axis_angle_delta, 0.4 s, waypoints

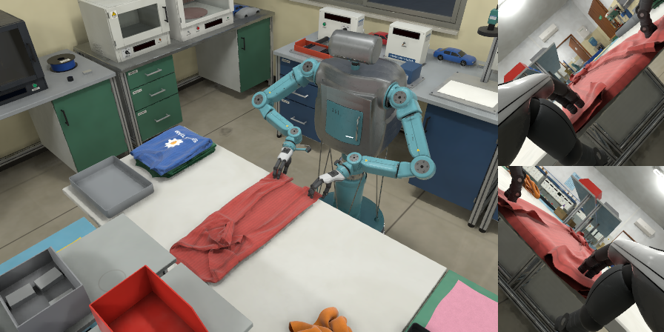R 477 -105 -7, 51 13 -85, 82 21 53, 70, tips 15 4 124, 21 89 125, 4 90 125. L 477 106 -7, 51 -14 -85, -82 22 -53, 70, tips 15 -4 124, 21 -89 125, 4 -90 125. Base. Camera 1644 879 1204, -56 -57 -60, -69 72 -4

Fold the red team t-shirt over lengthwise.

right position: -1.1 -0.1 -0.7; rotation: -0.20 0.98 0.05 2.0; gripper: 5.4; thumb: 0.0 0.0 0.0; index: 0.0 -0.7 0.0; middle: 0.1 -1.1 0.0
left position: -1.1 0.1 -0.7; rotation: 0.23 0.97 -0.03 1.8; gripper: 5.4; thumb: 0.0 0.0 0.0; index: 0.0 0.7 0.0; middle: 0.0 1.1 0.0
base: 0.0 0.0 0.0
